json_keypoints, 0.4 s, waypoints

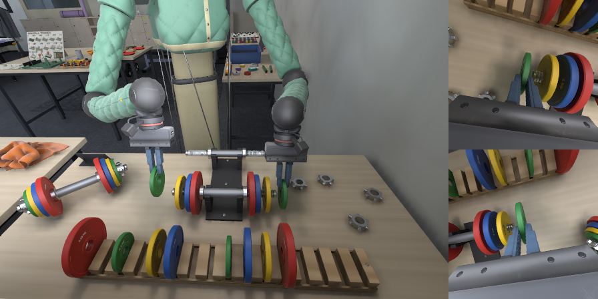R 722 -243 968, 32 -10 -94, -32 -95 -1, 11. L 830 113 910, 32 -11 -94, -32 -95 0, 11. Base. Camera 1212 -159 1365, -78 19 -59, 26 96 -3
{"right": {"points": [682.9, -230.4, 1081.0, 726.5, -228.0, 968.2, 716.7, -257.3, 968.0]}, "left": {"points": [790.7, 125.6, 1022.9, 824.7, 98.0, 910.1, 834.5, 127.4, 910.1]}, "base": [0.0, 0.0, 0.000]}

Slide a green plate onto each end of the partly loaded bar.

{"right": {"points": [677.3, -218.7, 1029.6, 719.2, -221.8, 916.7, 712.8, -240.8, 916.6]}, "left": {"points": [791.0, 126.8, 1022.9, 826.9, 104.1, 910.2, 833.3, 123.1, 910.2]}}
